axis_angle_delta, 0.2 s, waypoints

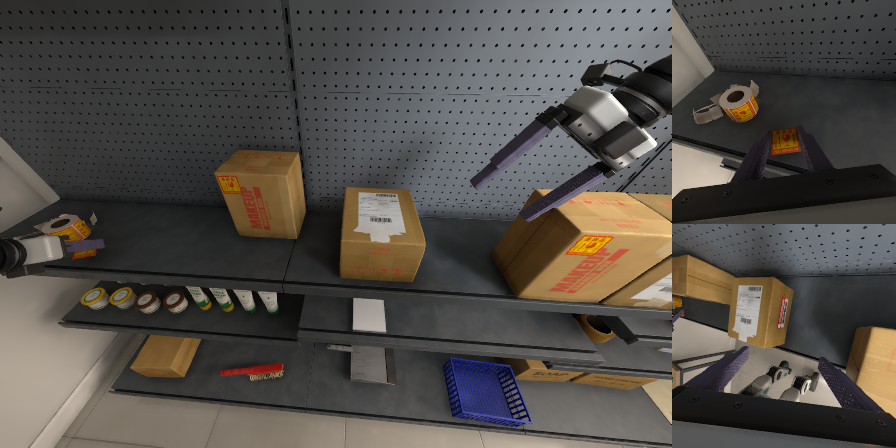R 516 -274 1137, 3 49 -87, 2 -87 -49, 128. L 498 688 945, 71 28 -64, 36 -93 0, 49. Base. Head 5 41. Camera 154 7 1370, 75 6 -66, 8 -100 0

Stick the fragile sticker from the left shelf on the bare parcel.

right position: 0.0 0.0 0.0
left position: 0.3 -1.8 0.6; rotation: 0.02 -0.02 -1.00 0.8; gripper: 4.7
base: 0.0 0.0 0.0
head: -0.1 -0.1
